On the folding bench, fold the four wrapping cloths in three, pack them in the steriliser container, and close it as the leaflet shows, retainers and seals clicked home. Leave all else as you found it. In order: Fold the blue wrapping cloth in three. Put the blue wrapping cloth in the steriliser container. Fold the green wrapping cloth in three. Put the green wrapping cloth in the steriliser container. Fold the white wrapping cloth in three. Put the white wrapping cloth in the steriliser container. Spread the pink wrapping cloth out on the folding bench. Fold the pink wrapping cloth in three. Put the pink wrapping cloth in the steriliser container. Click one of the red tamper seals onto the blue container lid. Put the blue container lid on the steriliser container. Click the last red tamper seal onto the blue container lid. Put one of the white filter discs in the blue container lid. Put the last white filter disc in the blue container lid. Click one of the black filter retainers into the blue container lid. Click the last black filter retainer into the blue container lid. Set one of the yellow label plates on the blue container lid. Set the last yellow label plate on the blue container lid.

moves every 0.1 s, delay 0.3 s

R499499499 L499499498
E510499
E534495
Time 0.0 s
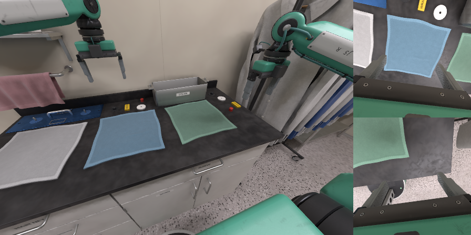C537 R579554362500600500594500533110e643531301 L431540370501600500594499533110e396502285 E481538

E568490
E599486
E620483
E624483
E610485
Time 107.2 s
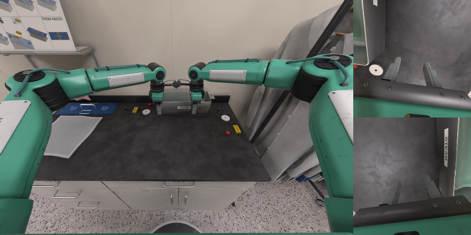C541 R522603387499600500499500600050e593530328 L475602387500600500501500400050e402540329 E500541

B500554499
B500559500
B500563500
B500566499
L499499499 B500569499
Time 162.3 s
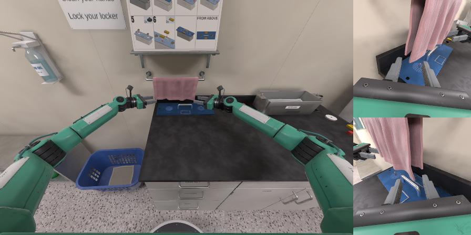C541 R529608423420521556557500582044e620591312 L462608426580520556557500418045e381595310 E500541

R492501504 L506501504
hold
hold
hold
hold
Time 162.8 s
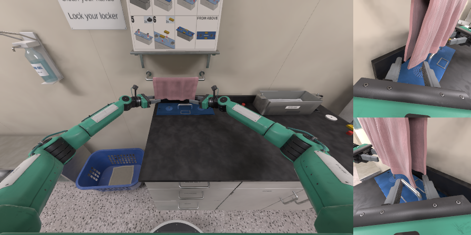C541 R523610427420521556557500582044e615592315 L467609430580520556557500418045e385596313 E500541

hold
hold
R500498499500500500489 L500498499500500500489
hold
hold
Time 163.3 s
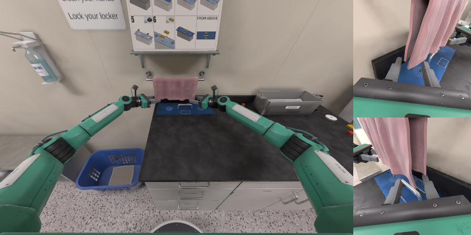C541 R523610427420521556557500582044e615592315 L466609430580520556557500418045e385596313 E500541

hold
R500499498501500500489 L500499498500500500490
hold
R500499499500500500500 L500499499500500500497
hold
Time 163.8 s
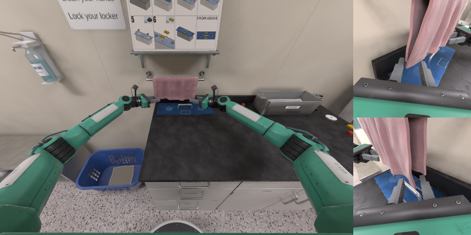C541 R523610427420521556557500582024e615592315 L466609430580520556557500418025e385596313 E500541

hold
hold
R500499498500500500489 L500498498500500500490
hold
L500499499
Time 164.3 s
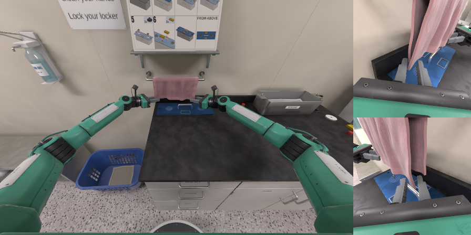C541 R523610427420521556557499582022e615592315 L466609430580521556557499418021e385596313 E500541

hold
R500498499500500500494 L501499499500500500495
R500498499500500500494 L500499499501499500495
hold
L500499498500500500500
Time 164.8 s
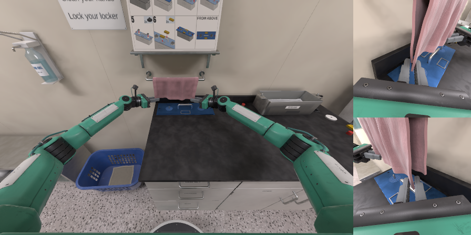C541 R523610427420521556557500582003e615592315 L467609430580521556557499418004e385596313 E500541

hold
R500499499
hold
hold
hold
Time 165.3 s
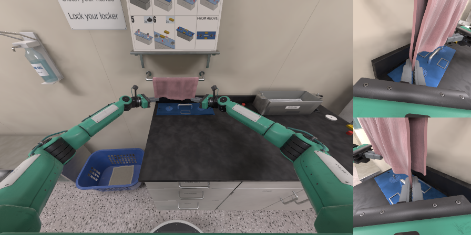C541 R523610427420521556557500582003e615592315 L467609430580520557558500418004e385596313 E500541

hold
hold
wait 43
R500497490495500503500e505493499 L499497490495500498500
R500496481490500505500 L499495481490501496500
R501494477488500506500 L499494476488501495500
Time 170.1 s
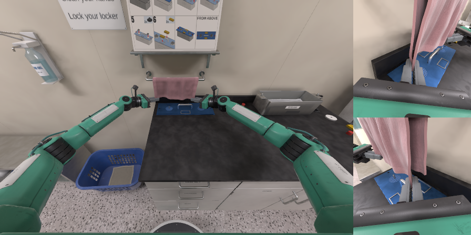C541 R523610427420521556557500582003e615592315 L467609430580520557558500418004e385596313 E500541

R500494478487499506500 L500494477487501495500
R500493482488499505500 L499494481488500495500
R500492485489500505500 L499493484489500495500e490488497
R500491486489500505500 L499491485489500495500
R501491486489500505500 L499490485489500495500
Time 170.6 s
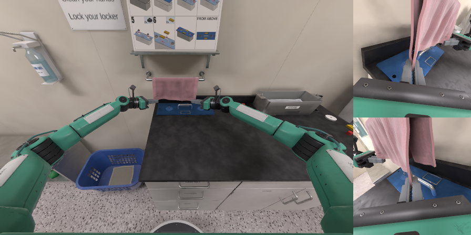C541 R524608417417524551556523580003e623585313 L466607419582525551556477420004e377591309 E500541

R501491486489500505500 L500491484489500496500
R500492488490500505500e504495498 L499492486489500496500
R500494492494500503500e501500499 L500494491
Re499502500 L500497496498501499500
hold
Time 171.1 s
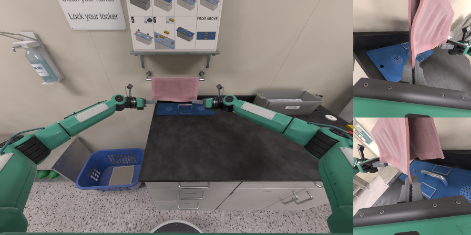C541 R524604410415527546553543573003e627579311 L466603412584527546554457428004e371584307 E500541

L500500499500500500500
hold
hold
hold
hold
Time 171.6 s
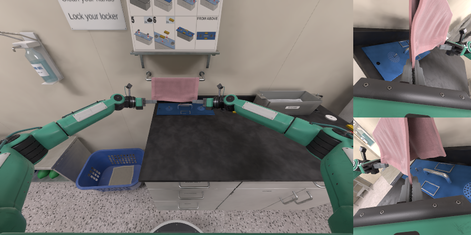C541 R524603410415527545553545572003e627579310 L466603411585528545553455428004e371584307 E500541

hold
hold
hold
hold
hold
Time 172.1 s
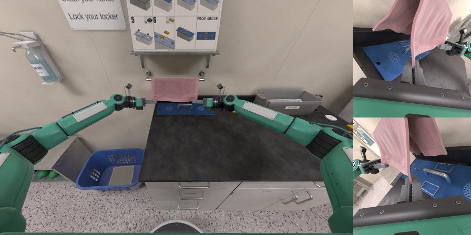C541 R524603410415527545553545572003e627579311 L466603411585528545553455428004e371584307 E500541

hold
hold
hold
hold
hold
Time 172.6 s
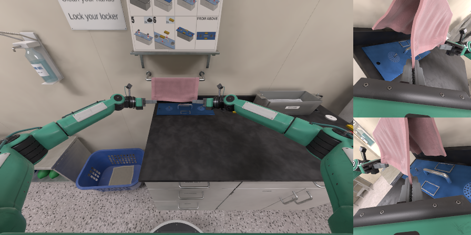C541 R524603410415527545553545572003e627579311 L466603411585528545553455428004e371584307 E500541

hold
hold
hold
hold
hold
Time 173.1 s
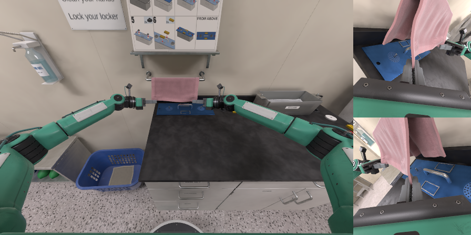C541 R524603410415527545553545572003e627579311 L466603411585528545553455428004e371584307 E500541

hold
hold
hold
hold
hold
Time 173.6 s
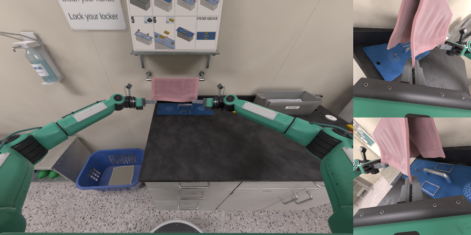C541 R524603410415527545553545572003e627579311 L466603411585528545553455428004e371584307 E500541

hold
hold
hold
hold
hold
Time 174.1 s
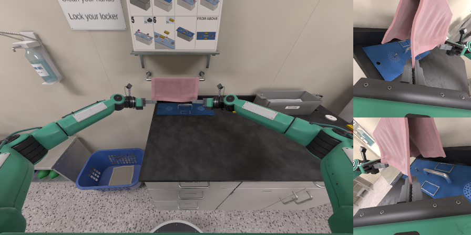C541 R524603410415527545553545572003e627579311 L466603411585528545553455428004e371584307 E500541

hold
hold
hold
hold
hold
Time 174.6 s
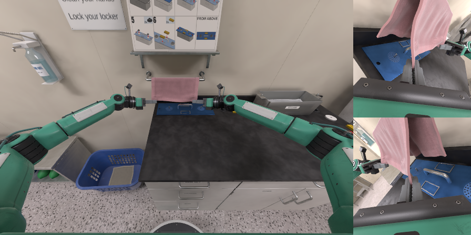C541 R524603410415527545553545572003e627579311 L466603411585528545553455428004e371584307 E500541

hold
R500489493493500502500 L500489492493499498500
R500479487486500504500 L500479486487499496500
R501474485484501505500 L499474483485499495500
R501476485484501505500 L499476483484499495500
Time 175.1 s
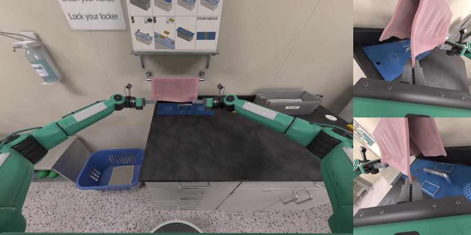C541 R524602409415528544552548570003e628577310 L466601410585529544553451430003e370582306 E500541

R500476485484500505500 L500476484484500496500e494478499
R500476486484500505500e503486499 L500476485484500496500e496477501
R500475485484500505500e503489498 L500476484484499495500
R500474485484501504500 L500475484484499495500
R500471486485501503500 L500472485485499497500
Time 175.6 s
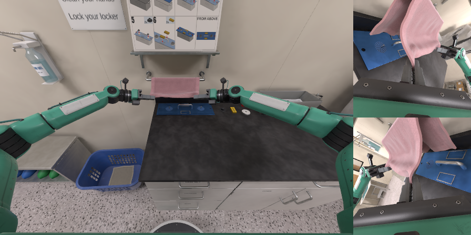C541 R524589401413533536548571551003e632565309 L466588402587533537548429449003e365570305 E500541

R500469488486500503500 L499469488486499498500
R500467489487500502500 L500467489487500499500
R500468489487501502500e499485500 L500467489487500499500
R500467489487501502500e499486500 L500466489487500499500e502479501
R500467489487500501500 L500467489487499499500e503478502
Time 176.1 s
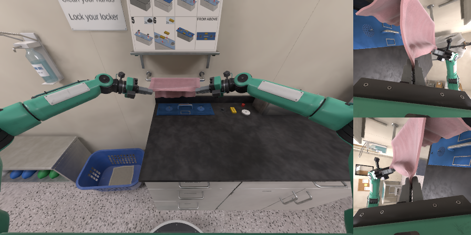C541 R524574395411537527544585529003e633555308 L466574395588537529545415471003e363559304 E500541

R500466488488500501500 L501466489488499498500e504479503
R500469487488500502500e497489501 L500469488488500499500e502483500
R500473486491500501500e498496501 L500473486491500500500e501485499
R500478483494499499500e500495499 L500478484494501501500e500488498
R500479481495498499500 L500480482495502501500
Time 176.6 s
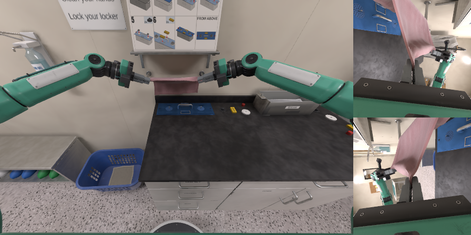C541 R524557389411540519542590507003e633546307 L466556389589540520542410493003e363548303 E500541

R499480481496498499500 L500480481496502501500
R499480482496499498500 L500480481496501502500
R500480481496499498500 L500481481495501502500
R500480481495498499500 L500480482495501502500
R500482482496498499500 L500481482496502501500
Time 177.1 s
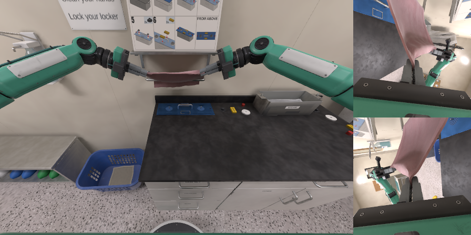C541 R524546381411544513545589499003e634541305 L466546380589544514545411501003e362541301 E500541

R501484481497498498500 L501484481498502501500e499489495
R502488480e504491493 L502488480499502502500e498491494
R502489479500498499500 L502489479e498494495
R503489479500498499500 L502489479500501501500
R502490480500498498500 L502489480500502502500
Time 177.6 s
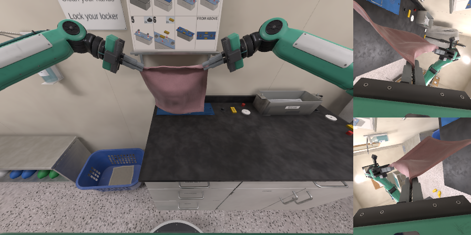C541 R525537371412548508548588495003e636536302 L466537371588548509547412505003e361536297 E500541

R502491481 L502490481
R503494485 L503494486
R504497490 L504497491
R504499494 L504499493
R504500494 L504500493
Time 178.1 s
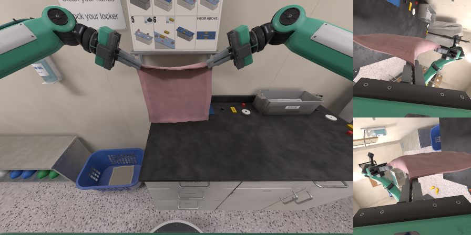C541 R526533361413550506549587497003e639534297 L467532361587550507550413504003e359534294 E500541

R504499493 L504499493
R503499493 L503498493
R502499495 L502499495
hold
hold
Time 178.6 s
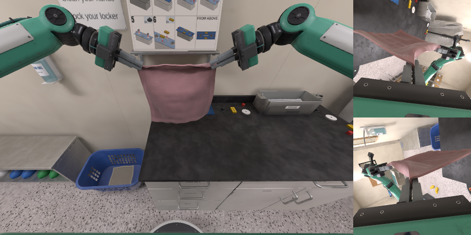C541 R528533358413550506549587497003e641535295 L469532358587550507550413504003e359533293 E500541

hold
hold
hold
hold
hold
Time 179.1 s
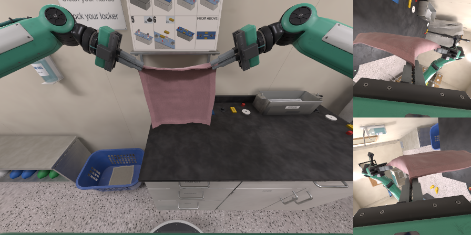C541 R528533358413550506549587497003e641535295 L470532358587550506550413504003e359533293 E500541

hold
hold
hold
hold
hold
